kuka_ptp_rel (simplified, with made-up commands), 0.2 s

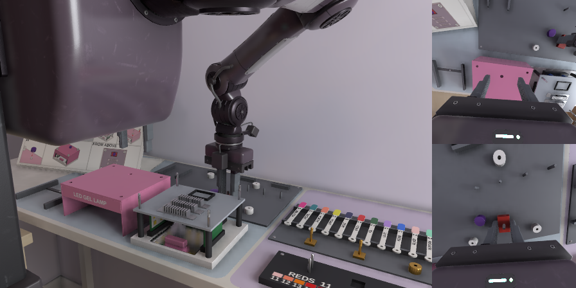R joints 92 0 -124 77 -57 8 -6, 474 16 19, 0 0 -100, -10 -100 0, 25. L joints 112 52 -122 130 -71 1 -9, 355 200 142, 0 0 -100, 11 -99 0, 61. Torso joints 741. Base. Camera -236 -415 375, 81 53 -27, 55 -83 1

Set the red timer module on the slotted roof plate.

R: PTP_REL {A1 1.60, A2 2.40, A3 3.03, A4 4.63, A5 -2.92, A6 -1.29, A7 7.00}
R: GRIP(0.0)
L: PTP_REL {A1 0.01, A2 -0.02, A3 0.02, A4 0.09, A5 -0.02, A6 -0.03, A7 0.11}
